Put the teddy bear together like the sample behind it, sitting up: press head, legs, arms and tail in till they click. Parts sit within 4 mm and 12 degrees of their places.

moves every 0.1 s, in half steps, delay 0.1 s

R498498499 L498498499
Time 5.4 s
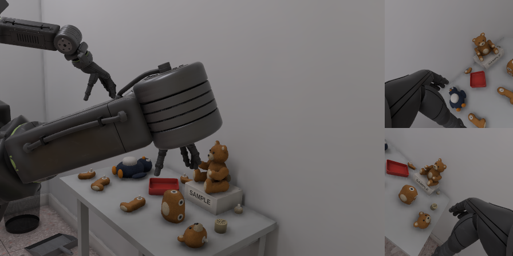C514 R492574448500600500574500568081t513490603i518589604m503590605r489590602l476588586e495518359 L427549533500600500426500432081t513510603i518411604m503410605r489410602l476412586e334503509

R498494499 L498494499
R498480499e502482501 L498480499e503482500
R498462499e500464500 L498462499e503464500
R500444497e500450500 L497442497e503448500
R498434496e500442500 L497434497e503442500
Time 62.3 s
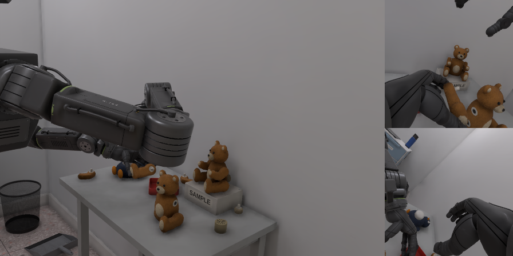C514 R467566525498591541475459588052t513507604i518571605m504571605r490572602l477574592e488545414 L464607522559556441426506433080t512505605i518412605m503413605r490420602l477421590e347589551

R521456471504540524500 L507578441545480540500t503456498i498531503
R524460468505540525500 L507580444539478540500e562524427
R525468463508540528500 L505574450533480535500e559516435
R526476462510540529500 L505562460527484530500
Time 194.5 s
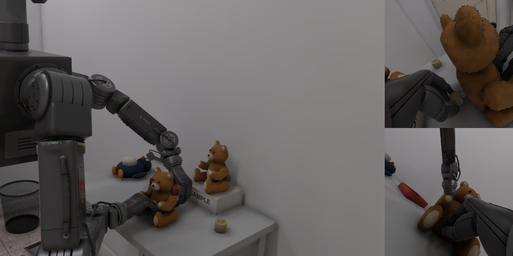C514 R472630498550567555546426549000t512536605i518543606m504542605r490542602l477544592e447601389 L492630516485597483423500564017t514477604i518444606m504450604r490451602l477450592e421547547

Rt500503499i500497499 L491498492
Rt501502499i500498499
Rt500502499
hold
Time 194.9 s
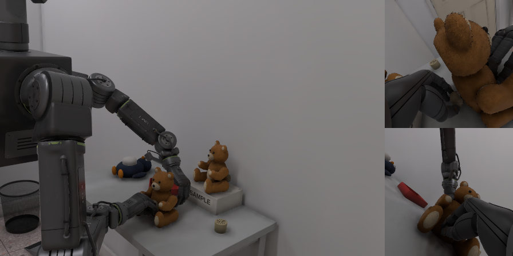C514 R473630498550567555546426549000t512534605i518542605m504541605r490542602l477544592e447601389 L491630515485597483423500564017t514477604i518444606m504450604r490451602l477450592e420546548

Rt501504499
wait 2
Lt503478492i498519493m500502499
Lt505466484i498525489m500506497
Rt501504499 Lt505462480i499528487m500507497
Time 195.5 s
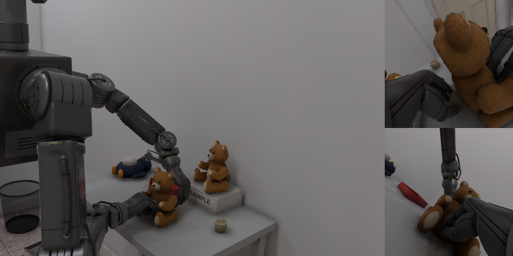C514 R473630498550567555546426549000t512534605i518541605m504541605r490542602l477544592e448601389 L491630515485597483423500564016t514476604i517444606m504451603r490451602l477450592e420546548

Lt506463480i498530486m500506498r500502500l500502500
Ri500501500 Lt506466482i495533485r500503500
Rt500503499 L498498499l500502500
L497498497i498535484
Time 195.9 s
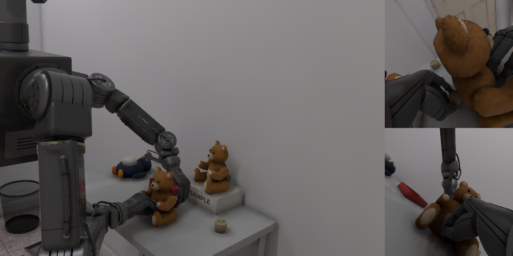C514 R473630498550567555546426549000t512534605i518541605m504541605r490542602l477544592e448601389 L491629515485597483423500564009t511471603i519441606m504458601r490453603l477451592e420546548

R499500502 L494498495t509469483
R500500503 L491498492
R502500504t501504499 L489500488t509471485i498534485m500499501
R503498505 L487500487
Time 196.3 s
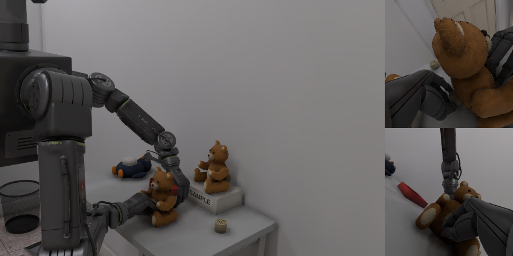C514 R473630499550567555546426549000t511534605i518541605m504540605r490542602l477544592e447601389 L491629515485597483423500564009t511471603i518441607m504458601r490454602l477452592e420546549

R506500508m500501500 L486500486t509472486i499533486
R510500510 L483500483t510473487i499531487
R513502513t500504498 L484500482
R513502513l500501500 L484500482t511474488i500532487
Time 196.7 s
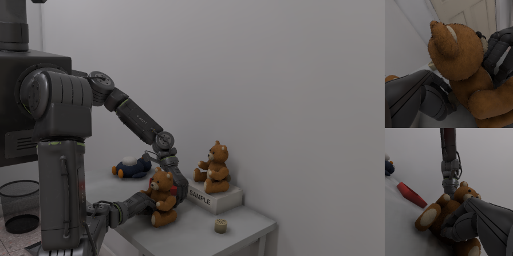C514 R473629499551567555546425548000t512533605i518541605m504537603r490542602l477543592e447601390 L490629514486598483423500563010t510472603i516440606m503457601r490454602l477452592e420545549

R513502513t500505498i501500500 L485500480t506471485i500527490m500499500
R511502512t500508498 L488498483
R508504509i500501500 L493498486
R503504505t500507498 L498498493t508470484i504528490
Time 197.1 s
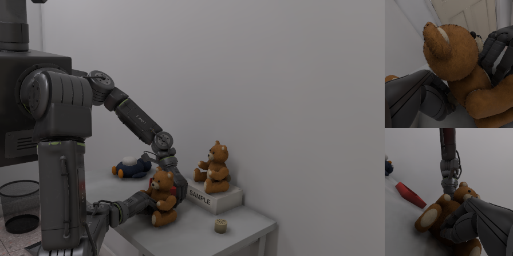C514 R473629499551566555546425548000t512532605i518539605m504535602r490541602l477542591e447601390 L489630514486598484422500563010t508471603i513440606m503456601r490454602l477452592e420544550

R500506500t500506498i500502500 L504498501t508469484i504529490m501501500
R497504497m499506503 L509498508t509467482i504532489m501503499r500502500l500502500
R497504495t500506498 L511500509
R497500495 L508500509t507471485i499533489l500502500
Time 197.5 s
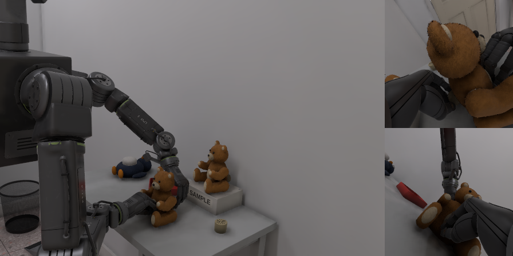C514 R473630499551567555546425548000t512533605i518540605m503539604r490542602l477543592e447601390 L490629514485597483423500564008t510468603i518438607m504458601r490455603l477453592e420545549

R497500495 Lt506476488i498532490m500500501
Lt505480491i498529491m500498501
R497500497 Lt503485494i498526492m500497502
Lt502489497i497523494m500496502
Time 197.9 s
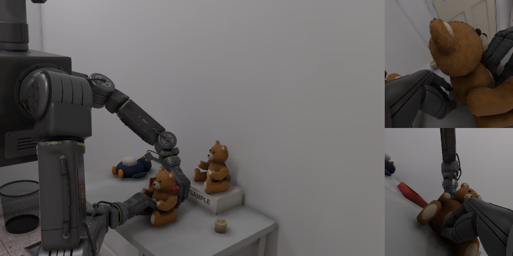C514 R473630499550567555546426549000t512534604i518541605m503541604r490542602l478545592e447601389 L491629515485597482423500564008t512469603i518439608m504457602r490456602l477454592e420546548

Lt502492498i499520495m500496502
Lt502492497i499518495
Lt502491497i500516496m500498501
Lt502488496m500499500
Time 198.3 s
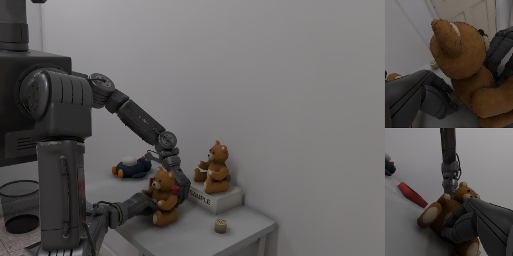C514 R473630498550567555546426549000t512534604i518541605m503541604r490542602l477544592e447601389 L491629515485597482423500564014t513474605i517442607m504453604r490456602l477454592e420546548

Lt501482493i500517495m500501499
Lt501476491i499520494m500503499
Lt501482494i499517495m500501500
Lt502479492i499520494m500501500
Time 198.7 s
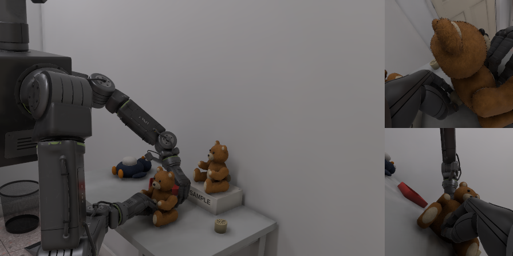C514 R473630498550567555546426549000t512534604i518541605m503541604r490542602l477544592e447601389 L491629515485597483423500564012t513473604i518442607m504454603r490456602l477454592e421546548

Lt502479491
Lt502483494i499518495
Ri501501500 Lt502482494i499519495
Lt502481493i499520494
Rt500504498 Lt502488496i499517495m500498500
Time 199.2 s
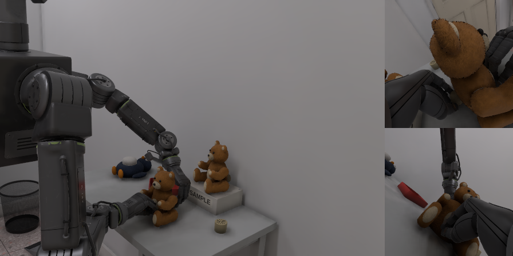C514 R473630498550567555546426549000t512534604i518541605m503541605r490542602l477544592e447601389 L491629515485597482423500564012t513472604i517441607m504455603r490456602l477454592e421546548

Lt502493498i500515496m500497501
Li500514497
Ri500501500 Lt502489497i500514497
Lt501483495i499516496m500501500
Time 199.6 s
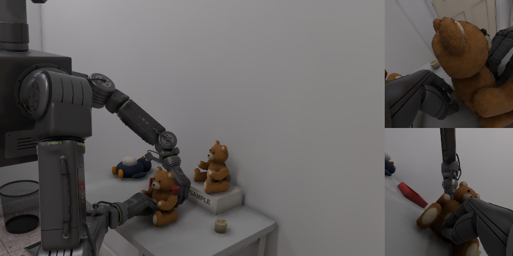C514 R473630498550567555546426549000t512534604i519541605m503541605r490542602l477544592e447601389 L492629515485597483423500564015t514474605i518442607m504452604r490456602l477454592e421546548

Lt501489497i499510498
L497498500t500499500i500502500m500500499
R498498499 Lt500502500i500499500m500498500r500499500l500499500
Lt500502500i500499499m500497500r500498500l500498500
Rt501505499 Lt500503500i500499499m500497501r500497500l500497500
L498498499t500503500i500498500m500497501r500497500l500497500
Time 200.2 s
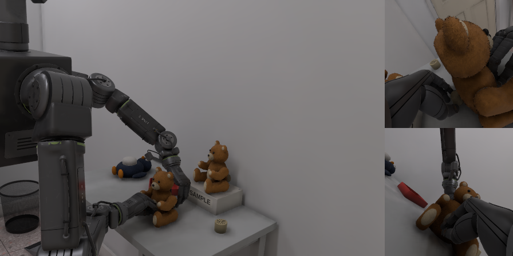C514 R473630498550567555546426549000t512534604i519541605m503541605r490542602l477544592e447601389 L491629515485597483423500564017t513476605i518440607m504451604r490455602l477453592e420546548

Lt500506500i500495499m500492501r500490500l500492500
Rm500499500 Lt500508500i500495499m500489501r500485500l499488500
Rt500504498 Lt500506499i500498498m500490500l499487500
Lt499503500i500500499r500492500l500490500
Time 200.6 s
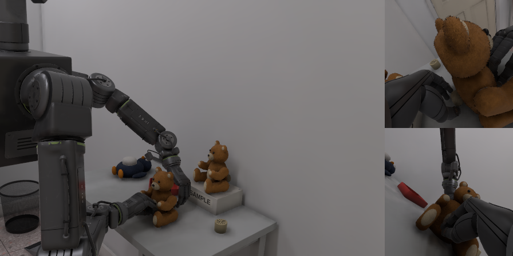C514 R473630498550567555546426549000t512534604i519541605m503541605r490542602l477544592e447601389 L491629515485597483423500564029t513481605i518436606m504443605r490445602l476445592e421546548

Li500501500l501495500
Li500501500
hold
R497498497i500501500
hold
L498496499
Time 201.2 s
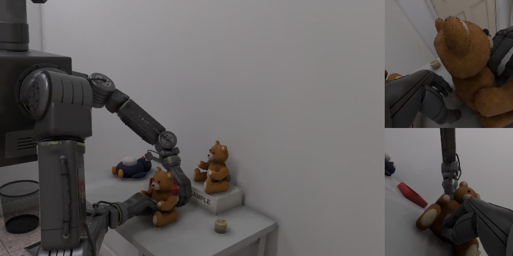C514 R473630498550567555546426549000t511534604i519541605m503540605r490542602l477544592e447601389 L491629515485597483423500564035t512485605i518437605m504437605r490437602l477435592e421546548

hold
R497498497 L500496500
R494492495 L499490502t500504500i500496500m500496500r500495500l500495500
R487484487 L502478504t500509500i500490500m500490500r500490500l500490500
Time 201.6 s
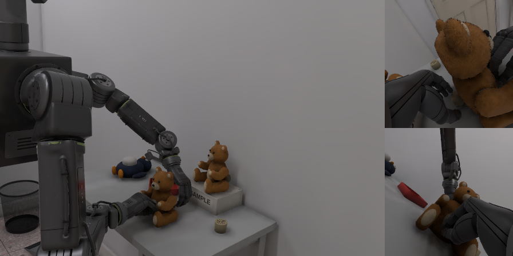C514 R472630498550567555546426549000t511534604i518541605m503540605r490542602l477544592e447601389 L492629515485597483423500564035t512485605i518437605m504437605r490437602l477435592e421546548

R481470476t501503499i501503500m500502500r500502501l499501500e502490476 L502458510t500512500i500488500m500488500r500488500l500489499
R477456458t500491502i501514503m500512502r499513502l497511502 L500436518
R481442438t500474502i502528503m499523502r499522502l498524502 L499416530l500497499
R494432420t500468500i501533500m501527500r500528499l501526500 L491406542
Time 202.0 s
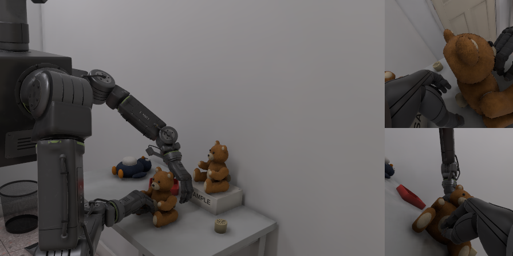C514 R470626495550567555546426549000t512533604i519543606m503544605r489546603l476547592e447599385 L492624517485597483423500564057t512495605i518425605m504426605r490425603l477424592e420542550

R507428407i499523499m501519499l502519498 L486406548
R519432404t501489499i498514497m501514499r501512498l501511497 L483420549
R524440411i499506498r500506499l501506498 L484438541
R523454431i499502499r500503500 L488462527
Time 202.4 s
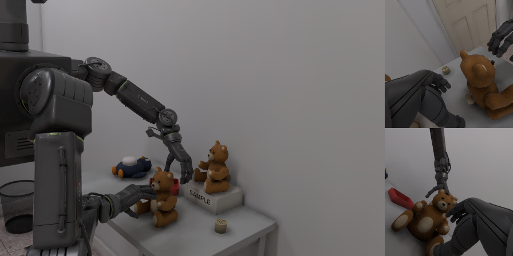C514 R471615481550567555546426549057t512503605i519574607m503571606r489573602l476574592e450591372 L491610524486597483423500564060t512497605i518424605m504425605r490424603l477422591e416532555

R517466451 L493478515
hold
R503490487t500501500i500499500
hold
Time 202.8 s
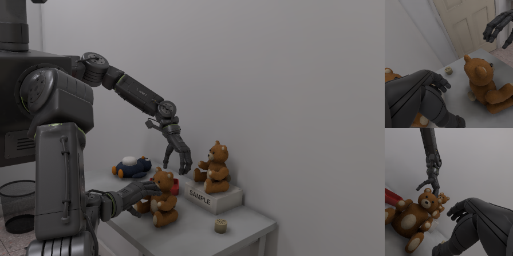C514 R474609472550567555546426549061t513502605i518576606m503575605r489576602l477577591e455582363 L490605527485597483423500564060t512497605i518424605m504425605r490424603l476422591e414529556

hold
hold
hold
hold
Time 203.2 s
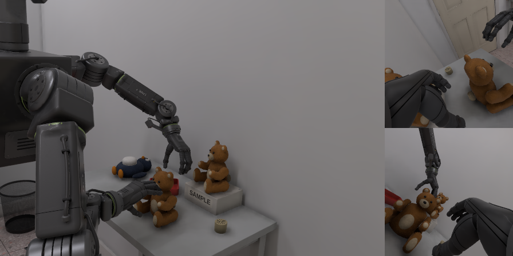C514 R474609472550567555546426549060t513503605i518576606m503575605r489576602l477577591e456582363 L490605527485597483423500564060t512497605i518424605m504425605r490424603l476422591e414529556

hold
hold
hold
hold
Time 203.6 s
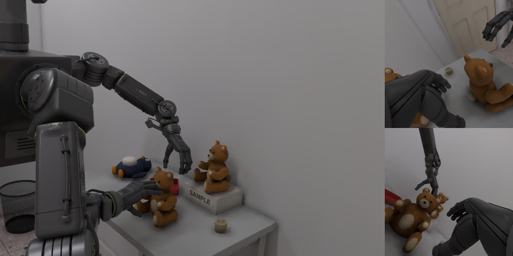C514 R474609472550567555546426549060t513503605i518576606m503575605r489576602l477577591e456582363 L490605527485597483423500564060t512497605i518424605m504425605r490424603l476422591e414529556

hold
hold
hold
hold
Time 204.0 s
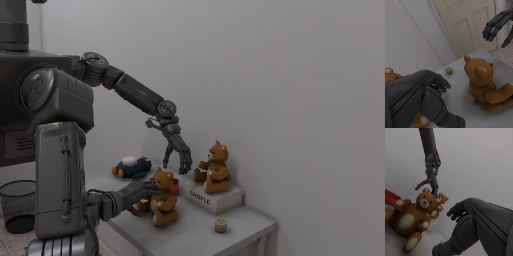C514 R474609472550567555546426549060t513503605i518576606m503575605r489576602l477577591e456582363 L490605527485597483423500564060t512497605i518424605m504425605r490424603l476422591e414529556

done
